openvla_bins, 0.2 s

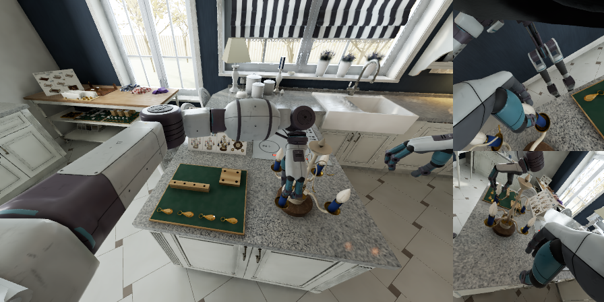R 678 68 574, 1 77 63, -82 -36 44, 46, tips 21 25 153, 30 91 154, 6 92 154. L 225 137 568, 2 79 61, 5 -61 79, 22, tips 24 -37 153, 31 -79 154, 6 -81 155. Base. Head 13 40. Camera 697, 0 -77 -64

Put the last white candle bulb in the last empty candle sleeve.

128 128 128 128 128 128 99 128 128 128 128 128 128 128 128 128 128 127 128 128 145 142 16 129 129 128 128 128 128 128 127 128 128 128 128 128 128
